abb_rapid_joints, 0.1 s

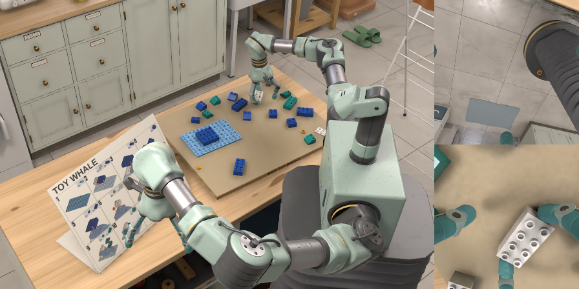R joints 85 91 -96 73 -122 107 135, 281 -693 923, -15 2 -99, 98 -13 -15, 72, tips 0 -43 146, 38 21 146, -39 22 147. L joints 124 36 -103 86 -107 123 -84, 507 219 1199, 0 0 -100, 0 -100 0, 142, tips 0 82 147, 71 -41 147, -71 -41 147. Torso joints 388. Base. Camera 300 1015 2253, 7 -73 -68, -99 -10 1
T_ROB_R: MoveAbsJ [85.0,91.3,-95.7,73.3,-122.1,106.7,135.3], vmax, fine, tool0;
T_ROB_R: g_MoveTo 71.6;
T_ROB_R: Set_thumb [0.0,-42.9,146.5];
T_ROB_R: Set_index [38.4,21.3,146.3];
T_ROB_R: Set_middle [-38.9,21.7,146.9];
T_ROB_L: MoveAbsJ [123.5,36.2,-102.9,86.0,-106.7,123.3,-83.9], vmax, fine, tool0;
T_ROB_L: g_MoveTo 142.1;
T_ROB_L: Set_thumb [0.0,82.0,146.6];
T_ROB_L: Set_index [71.1,-41.1,146.5];
T_ROB_L: Set_middle [-71.1,-41.0,146.5];
Set_torso [387.6];
Set_base [0.0,0.0,0.0];

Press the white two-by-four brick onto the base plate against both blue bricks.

T_ROB_R: g_MoveTo 45.5;
T_ROB_R: Set_thumb [0.0,-32.9,144.5];
T_ROB_R: Set_index [23.4,13.3,143.3];
T_ROB_R: Set_middle [-23.9,13.7,143.9];
